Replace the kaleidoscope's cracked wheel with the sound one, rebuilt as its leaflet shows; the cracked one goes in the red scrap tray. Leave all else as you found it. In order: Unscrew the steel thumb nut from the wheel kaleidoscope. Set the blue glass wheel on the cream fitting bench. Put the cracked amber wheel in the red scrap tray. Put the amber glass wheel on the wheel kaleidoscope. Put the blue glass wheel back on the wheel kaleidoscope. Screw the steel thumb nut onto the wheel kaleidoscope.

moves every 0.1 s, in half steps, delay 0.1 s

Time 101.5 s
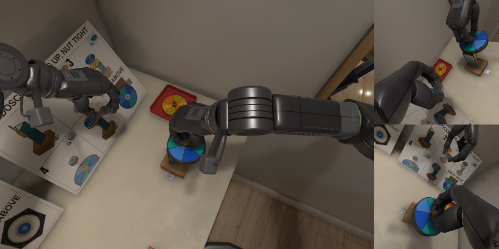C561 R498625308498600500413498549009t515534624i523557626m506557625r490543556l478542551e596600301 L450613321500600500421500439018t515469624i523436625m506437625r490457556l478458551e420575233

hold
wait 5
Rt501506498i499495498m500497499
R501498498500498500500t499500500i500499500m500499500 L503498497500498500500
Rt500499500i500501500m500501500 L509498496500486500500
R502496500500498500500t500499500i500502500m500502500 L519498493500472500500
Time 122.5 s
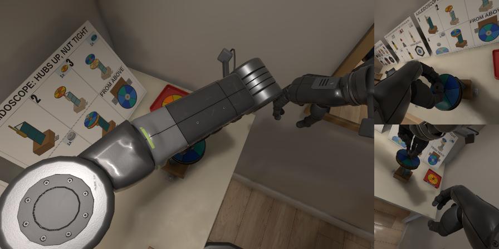C561 R558613317500600500417500556033t515523624i523571626m506570625r490540566l478539560e647587275 L498622308500600500600500497018t516468624i524435626m506436625r490460564l479461558e462563258

L500498498500612500500i499507498r500500497l501500498e426472469
L499498496500612500500m501506498l500500498e415486464
L499498496502612500500i499505499r500500497l500500498
L500498498500610498500
L500498498500612498500r500499497l500499498e413510450
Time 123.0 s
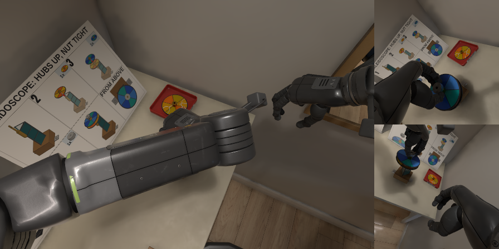C561 R558613317500600500417500556033t515523624i523571626m506570625r490540566l478539560e647587275 L498622307500600500552500414017t515469624i524436625m506436625r490460560l479460554e440561248

L500498498500610500500
L500498498502606500500
L500498498501598498500r499499499l500499498
L500498498501588498500
L500498498500584498500
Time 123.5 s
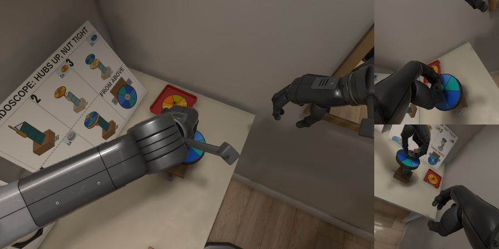C561 R558613317500600500417500556033t515523624i523571626m506570625r490540566l478539560e647587275 L498622307500600500462500407017t515469624i524437625m506437625r490459557l478459552e425567238

L500498500500584500500m500505498r500499499e494532500
L500498498502582500500e504530509
L500498498502586500500
L501498498500592500500
L502498500500598500500
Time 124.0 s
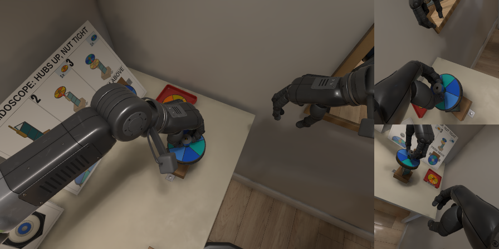C561 R558613317500600500417500556033t515523624i523571626m506570625r490540566l478539560e647587275 L498622308500600500409500458017t516469624i524437625m506437625r490458556l478458551e427577241

L502498500500606500500e571522554
L501498498500610500500t498487496r500499500
L501498498500612502500
L501498498500610502500
L501498498499596502500e612480544
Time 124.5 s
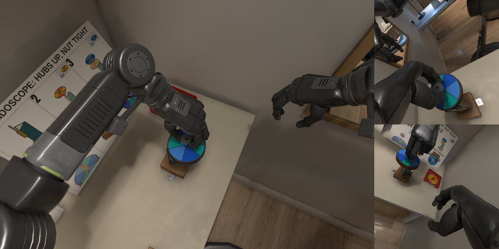C561 R558613317500600500417500556033t515523624i523571626m506570625r490540566l478539560e647587275 L498622308501600501413501549017t517469624i524436625m506437625r490457556l478458551e449580255

L501498498499572502500e593470532
L501496496500540502500t497488496
hold
hold
hold
